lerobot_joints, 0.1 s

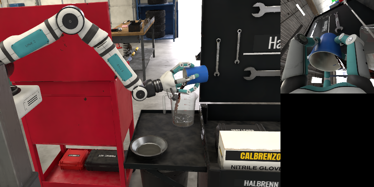R joints 72 57 92 0 -70 -104, 310 -770 1204, 30 -93 19, 94 25 -24, 71, tips 0 -43 146, 43 -13 146, 26 36 146, -25 35 146, -41 -13 146. Torso joints 857. Camera -818 -723 1581, 91 16 -38, 15 -99 -6
{"j1.pos": 72.0, "j2.pos": 57.0, "j3.pos": 91.7, "j4.pos": 0.0, "j5.pos": -69.6, "j6.pos": -104.4, "grip.pos": 45, "thumb_x.pos": 0.0, "thumb_y.pos": -43.2, "thumb_z.pos": 145.8, "index_x.pos": 42.7, "index_y.pos": -13.3, "index_z.pos": 146.1, "middle_x.pos": 26.0, "middle_y.pos": 35.6, "middle_z.pos": 146.1, "ring_x.pos": -25.4, "ring_y.pos": 35.0, "ring_z.pos": 145.8, "little_x.pos": -41.1, "little_y.pos": -13.2, "little_z.pos": 145.7, "t1.pos": 857.4}

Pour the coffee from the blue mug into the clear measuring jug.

{"j1.pos": 72.0, "j2.pos": 58.1, "j3.pos": 91.0, "j4.pos": 0.0, "j5.pos": -72.1, "j6.pos": -104.3, "grip.pos": 36, "thumb_x.pos": 0.0, "thumb_y.pos": -23.0, "thumb_z.pos": 138.6, "index_x.pos": 11.7, "index_y.pos": -3.3, "index_z.pos": 133.8, "middle_x.pos": 5.2, "middle_y.pos": 10.5, "middle_z.pos": 133.1, "ring_x.pos": -7.5, "ring_y.pos": 9.8, "ring_z.pos": 133.7, "little_x.pos": -12.5, "little_y.pos": -3.8, "little_z.pos": 133.7, "t1.pos": 857.6}
